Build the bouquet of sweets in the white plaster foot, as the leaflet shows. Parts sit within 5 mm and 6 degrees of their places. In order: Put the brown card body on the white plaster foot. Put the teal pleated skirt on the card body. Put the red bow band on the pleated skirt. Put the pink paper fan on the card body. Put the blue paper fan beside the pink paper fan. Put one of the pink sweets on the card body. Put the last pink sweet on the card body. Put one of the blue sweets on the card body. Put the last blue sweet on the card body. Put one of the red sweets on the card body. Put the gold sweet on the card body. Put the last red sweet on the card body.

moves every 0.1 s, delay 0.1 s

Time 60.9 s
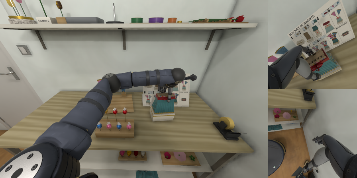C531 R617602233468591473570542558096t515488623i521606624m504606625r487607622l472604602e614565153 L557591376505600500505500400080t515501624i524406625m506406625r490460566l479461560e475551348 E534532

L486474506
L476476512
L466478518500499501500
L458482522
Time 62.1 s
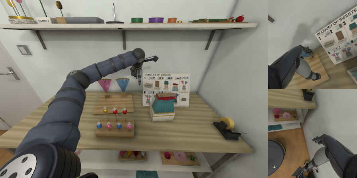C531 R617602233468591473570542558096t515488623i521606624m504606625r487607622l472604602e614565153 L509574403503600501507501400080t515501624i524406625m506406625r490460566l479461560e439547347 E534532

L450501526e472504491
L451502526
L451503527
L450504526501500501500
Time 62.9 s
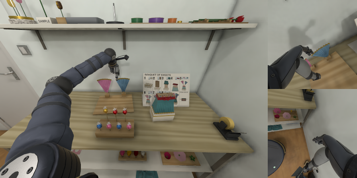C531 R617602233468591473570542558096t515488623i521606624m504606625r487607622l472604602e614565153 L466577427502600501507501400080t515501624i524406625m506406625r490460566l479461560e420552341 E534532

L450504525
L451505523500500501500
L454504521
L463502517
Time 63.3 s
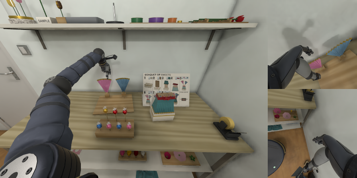C531 R617602233468591473570542558096t515488623i521606624m504606625r487607622l472604602e614565153 L445578438501600500507500400080t515501624i524406625m506406625r490460566l479461560e419551341 E534532

L473501513501500501500
L485500508
L493500503
L498500501
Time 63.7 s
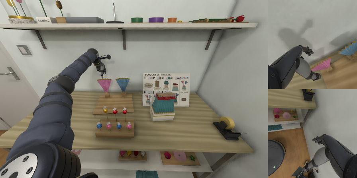C531 R617602233468591473570542558096t515488623i521606624m504606625r487607622l472604602e614565153 L435579443500600501507501400080t515501624i524406625m506406625r490460566l479461560e421551342 E534532

hold
hold
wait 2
Lt500495500i500505500m500504500
L500502500t500487500i500513500m500512500
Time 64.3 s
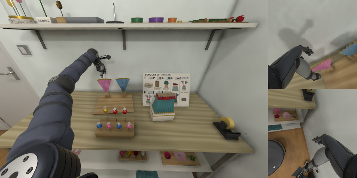C531 R617602233468591473570542558096t515488623i521606624m504606625r487607622l472604602e614565153 L435579443500600501507501400080t515501624i524406625m506406625r490460566l479461560e421551342 E534532

L501507499t500487500i500513500m500512500
L501513499t500488500i500512500m500512500
L500519499t500489500i500512500m500512500
L500522500t500490500i500512500m500512500
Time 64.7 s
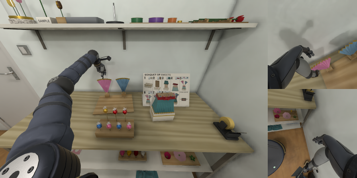C531 R617602233468591473570542558096t515488623i521606624m504606625r487607622l472604602e614565153 L435582443500600501507501400053t515487624i524420625m506418626r490460566l479461560e420552342 E534532

L500521500t500491500i500505500m500507500
L500519500t500496500i500504500m500506500e496503499
L500514500t500497500
L500509500t500501500i500501500m500501500
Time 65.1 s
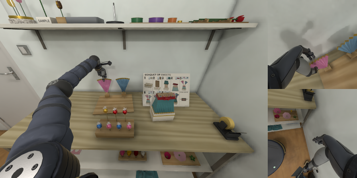C531 R617602233468591473570542558096t515488623i521606624m504606625r487607622l472604602e614565153 L435591443500600501507501400032t515477624i524430625m506430626r490460566l479461560e418556341 E534532

L500505500t500492498i500504499m500504498r500500499l500499499
L500502500t500498500i500501500m500501500r500500501l500499500
Lt500494499i500503499m500503499r500499500
Lt501489498i499506499m500506499r500500498l500500498
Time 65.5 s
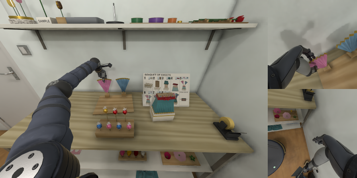C531 R617602233468591473570542558096t515488623i521606624m504606625r487607622l472604602e614565153 L435594443500600501507501400023t516472624i524434625m506434625r490460565l479461559e418556341 E534532

Lt500501500i500499500m500499500r499500500l500501500
Lt499505501i500497501r500500501
Lt499502502i501501501m500502501
Lm500504501
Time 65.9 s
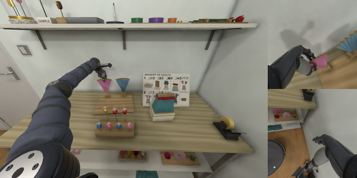C531 R617602233468591473570542558096t515488623i521606624m504606625r487607622l472604602e614565153 L435594443500600501507501400021t515470623i523434625m506434625r490460566l478461559e418556341 E534532

Lt500495500i500505500
Lt500494500i500505500m500505500
Lt500495500i500505500m500506500
Lt500496500i500505500m500506500
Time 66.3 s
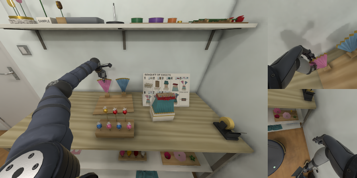C531 R617602233468591473570542558096t515488623i521606624m504606625r487607622l472604602e614565153 L435594443500600501507501400013t515467624i524439625m506439626r490460566l478461559e418556341 E534532

Lt500495500i500505500m500506500
Lt500495500i500505500m500506500
Lt500500499i500506500m500501500
Lt500495498i499502499m500503498
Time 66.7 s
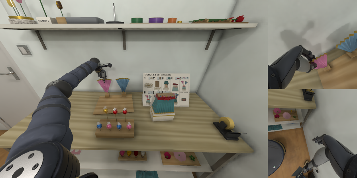C531 R617602233468591473570542558096t515488623i521606624m504606625r487607622l472604602e614565153 L435594443500600501507501400004t515463625i524445626m506445627r490460566l478461559e418556341 E534532

L500501500t501490497i498503498m500505497r500500498l501499498
Lt501486495i498504497m500506496r500500497
Lt501487496l501499497
L500499500i499505498m499506497r500500497
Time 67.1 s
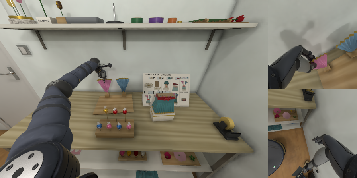C531 R617602233468591473570542558096t515488623i521606624m504606625r487607622l472604602e614565153 L435594443500600501507501400002t515463624i524445625m507446626r490460564l479461558e418556341 E534532

L500497500r500500497l500500498
L500491500l500500498
L500484499t501489496r500500497l500500498
L501477498
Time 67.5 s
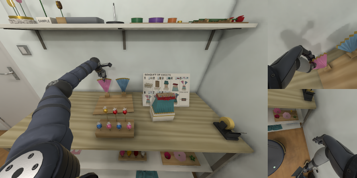C531 R617602233468591473570542558096t515488623i521606624m504606625r487607622l472604602e614565153 L435592443500600501507501400002t515462624i524445625m506445626r491460561l479460555e418556341 E534532

L502472498500499499500r500500497l500499498
L506469495501499497500
L511468491501499495500
L518468485502499493500r499499498l500499498
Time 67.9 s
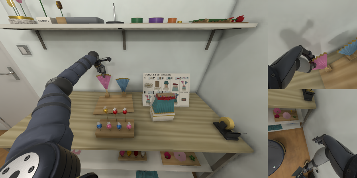C531 R617602233468591473570542558096t515488623i521606624m504606625r487607622l472604602e614565153 L437581442502600502508502400002t515462624i524445625m506446625r491460558l479459553e419552341 E534532

L526469479503499491500
L532470476503499490500
L536472474502499491500r500498499e489495492
L539474474501499492500
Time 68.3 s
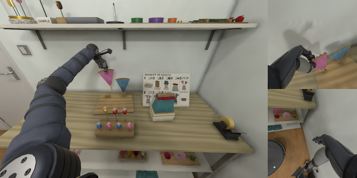C531 R617602233468591473570542558096t515488623i521606624m504606625r487607622l472604602e614565153 L447568434514599506510505401002t515462624i524445625m506446625r490459556l478458551e413551338 E534532

L541476473501499493500
L541478474501500493500
L541478474500500494500
L542479474500501495500
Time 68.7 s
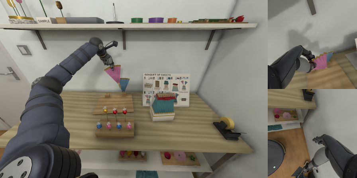C531 R617602233468591473570542558096t515488623i521606624m504606625r487607622l472604602e614565153 L465557422525597509512506401002t515462624i524445625m506446625r490457556l478458551e412549336 E534532

L544481473500501495500
L544482473500501496500e510490504
L544482474500501496500
L544484474500501497500
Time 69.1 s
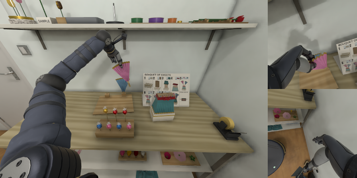C531 R617602233468591473570542558096t515488623i521606624m504606625r487607622l472604602e614565153 L483549410531595509511505401002t515462624i524445625m506446625r490457556l478458551e416546338 E534532

L545486474499501497500
L545487474499501498500
L546488474499502498500e526486508
L546490475499502499500e528485507
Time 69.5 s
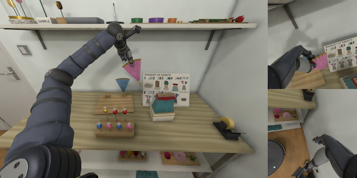C531 R617602233468591473570542558096t515488623i521606624m504606625r487607622l472604602e614565153 L502542398535593508511504401002t515462624i524445625m506446625r490457556l478458551e425542342 E534532

L546492475498502500500e532486507
L545496476498503501500e532488506
L542498479498503501500e530489504
L533500484498502501500
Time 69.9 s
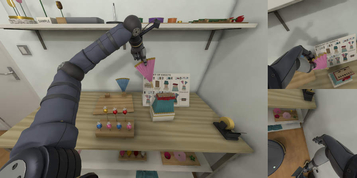C531 R617602233468591473570542558096t515488623i521606624m504606625r487607622l472604602e614565153 L522539387536593505507502400002t515462624i524445625m506446625r490457556l478458551e438536344 E534532

L524501488498502501500
L513501494
L505501498
hold
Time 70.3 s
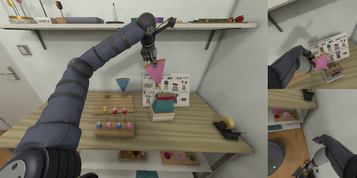C531 R617602233468591473570542558096t515488623i521606624m504606625r487607622l472604602e614565153 L533539381534594501504500400002t515462624i524445625m506446625r490457556l478458551e447533345 E534532

L500500499
hold
L500500500
hold
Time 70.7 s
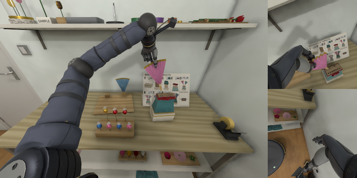C531 R617602233468591473570542558096t515488623i521606624m504606625r487607622l472604602e614565153 L533539381534594501504500400002t515462624i524445625m506446625r490457556l478458551e447533345 E534532

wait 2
L501501500
L502504500501501500500
L503508500502502500500
L504511501502501500500
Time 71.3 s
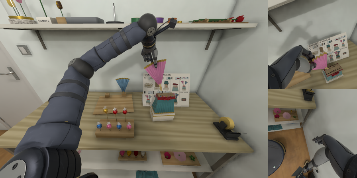C531 R617602233468591473570542558096t515488623i521606624m504606625r487607622l472604602e614565153 L534540381534594502504500400002t515462624i524445625m506446625r490457556l478458551e447533345 E534532

L504512500502501500500
L505511500
L504510500
L503508500
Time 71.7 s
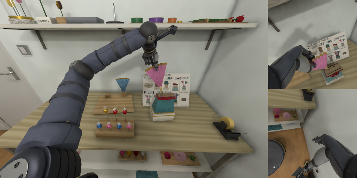C531 R617602233468591473570542558096t515488623i521606624m504606625r487607622l472604602e614565153 L535545381534594504502503400002t515462624i524445625m506446625r490457556l478458551e447536346 E534532

L502506500
L501504500
hold
hold
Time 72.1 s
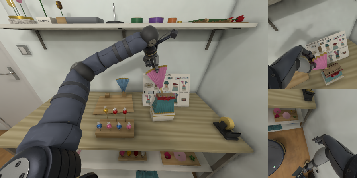C531 R617602233468591473570542558096t515488623i521606624m504606625r487607622l472604602e614565153 L536548381534594504502503400002t515462624i524445625m506446625r490457556l478458551e447537346 E534532

hold
L500500500
L500501500
L501503500
L502505500
L503507500501500500500
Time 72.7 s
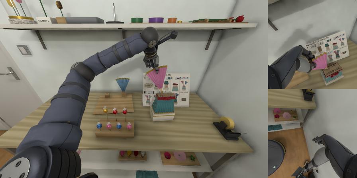C531 R617602233468591473570542558096t515488623i521606624m504606625r487607622l472604602e614565153 L537548381534594504502503400002t515462624i524445625m506446625r490457556l478458551e447538347 E534532

L503508500
L503508500
L502507500
L502506500
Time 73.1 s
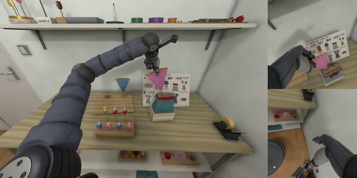C531 R617602233468591473570542558096t515488623i521606624m504606625r487607622l472604602e614565153 L538552381534594505502504400002t515462624i524445625m506446625r490457556l478458551e447539347 E534532

L501505500
L501503500
hold
hold
Lt500495499i499503499m500503499
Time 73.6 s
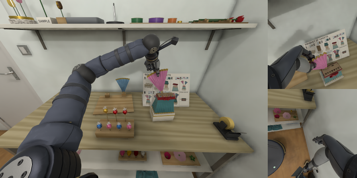C531 R617602233468591473570542558096t515488623i521606624m504606625r487607622l472604602e614565153 L539553381535594505502504400002t515462624i524445625m506445626r490457556l478458551e447540347 E534532

Lt500501500i500501500m500501500
Lt500501500i500498500m500498500
Lt500502500i500497500m500497500
Lt500503500i500495500m500496500
L500499500t500508500i500492500m500491500r500501502l500501501
Lt500507500i500493500r500503503l501503503
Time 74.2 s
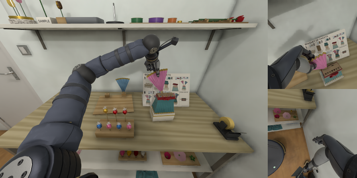C531 R617602233468591473570542558096t515488623i521606624m504606625r487607622l472604602e614565153 L539554381534594504502504400008t515465624i524442625m506443626r490457556l478458551e447540347 E534532

Lr500502506l501502505
Lr500501504
Lr500500503l500500502
Lr500500502l500500502
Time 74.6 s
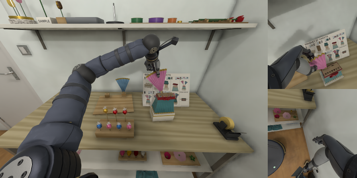C531 R617602233468591473570542558096t515488623i521606624m504606625r487607622l472604602e614565153 L539553381534594504502504400022t515472624i524435625m506435626r490460561l479461555e447540347 E534532

Lr500500502
Lr500500502l500500502
Lr500500502l500500502
Lr500500502
Lt500502500i500498500m500498500r500500502l501500502
L499498500
L497494500
